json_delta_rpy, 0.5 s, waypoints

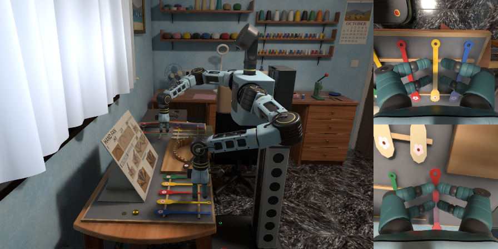R 508 -190 61, 1 2 -100, -14 99 2, 1, tips 19 -9 108, 19 9 108, -19 10 108, -19 -9 108. L 297 460 45, 0 0 -100, 0 100 0, 14, tips 19 15 109, 19 -15 109, -19 -15 109, -19 15 109. Base. Camera 320 1376 662, 3 -95 -32, -100 -3 1

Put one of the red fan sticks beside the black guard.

{"right": {"position": {"x": -131.6, "y": 168.1, "z": 26.7}, "rotation": {"roll": 5.1, "pitch": 1.2, "yaw": 36.8}, "grip": 0.00, "thumb": {"thumb_x": 0.0, "thumb_y": 2.2, "thumb_z": -1.4}, "index": {"index_x": 0.0, "index_y": -4.0, "index_z": -2.5}, "middle": {"middle_x": 0.0, "middle_y": -3.5, "middle_z": -2.3}, "ring": {"ring_x": 0.0, "ring_y": 4.1, "ring_z": -2.9}}, "left": {"position": {"x": 0.5, "y": 0.1, "z": -0.3}, "rotation": {"roll": -0.1, "pitch": 0.0, "yaw": 0.0}, "thumb": {"thumb_x": 0.0, "thumb_y": -0.5, "thumb_z": 0.1}, "index": {"index_x": 0.0, "index_y": -0.4, "index_z": 0.2}, "middle": {"middle_x": 0.0, "middle_y": -0.4, "middle_z": 0.2}, "ring": {"ring_x": 0.0, "ring_y": 0.4, "ring_z": 0.2}}, "base": {"forward": 0.0, "left": -0.1, "turn_left": 0.0}}
